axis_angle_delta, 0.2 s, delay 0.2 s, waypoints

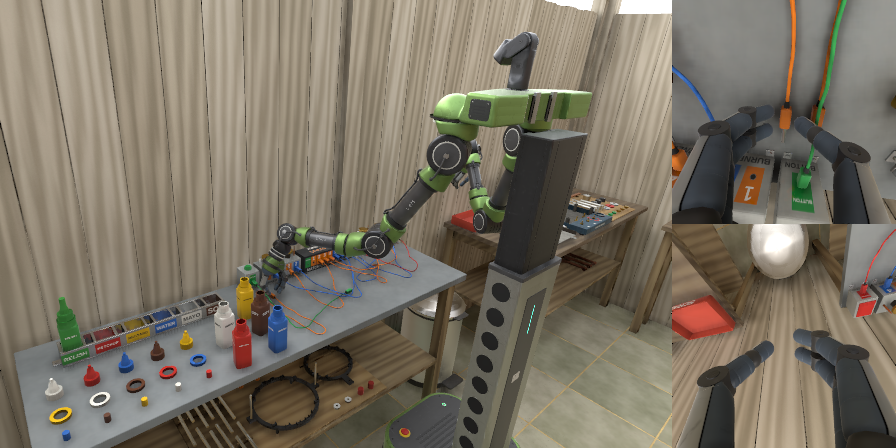R 484 -457 330, 42 -11 -90, 19 98 -3, 22, tips 0 -20 145, 12 19 147, -12 19 147. L 558 540 35, 9 -5 -99, -5 100 -6, 22, tips 0 20 146, 12 -19 147, -12 -19 146. Base. Camera -675 1283 902, 71 -60 -38, -63 -78 5

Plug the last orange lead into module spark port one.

right position: 0.0 0.0 0.0; rotation: 1.00 0.08 -0.04 0.3; gripper: 2.1; thumb: 0.0 0.0 0.0; index: 0.0 -0.1 0.0; middle: 0.0 0.0 0.0
left position: 0.0 0.0 -1.9; rotation: -0.82 -0.58 0.01 0.3; gripper: 2.3; thumb: 0.0 0.0 0.0; index: 0.0 -0.1 0.0; middle: 0.0 0.0 0.0
base: 0.0 0.0 0.0
